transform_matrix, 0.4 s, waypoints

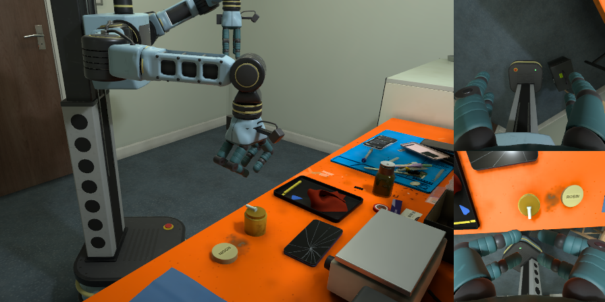R 414 -595 125, 0 0 -100, -74 -67 0, 19, tips 19 -17 109, 19 18 109, -19 18 109, -19 -18 109. L 410 -45 313, 0 0 -100, 0 -100 0, 112, tips 19 66 131, 19 -66 131, -19 -66 131, -19 66 131. Camera 343 -1276 465, 4 92 -39, 100 -4 1
right matrix: 0.667 -0.745 -0.004 0.414 -0.745 -0.667 0.004 -0.595 -0.006 0.000 -1.000 0.125; gripper: 0.019; thumb: 0.019 -0.017 0.109; index: 0.019 0.018 0.109; middle: -0.019 0.018 0.109; ring: -0.019 -0.018 0.109
left matrix: 1.000 0.002 -0.001 0.410 0.002 -1.000 0.001 -0.045 -0.001 -0.001 -1.000 0.313; gripper: 0.112; thumb: 0.019 0.066 0.131; index: 0.019 -0.066 0.131; middle: -0.019 -0.066 0.131; ring: -0.019 0.066 0.131

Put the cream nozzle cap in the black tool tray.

right matrix: 0.721 -0.693 -0.001 0.419 -0.693 -0.721 -0.001 -0.603 0.000 0.002 -1.000 0.041; thumb: 0.019 -0.018 0.110; index: 0.019 0.018 0.110; middle: -0.019 0.018 0.110; ring: -0.019 -0.018 0.110
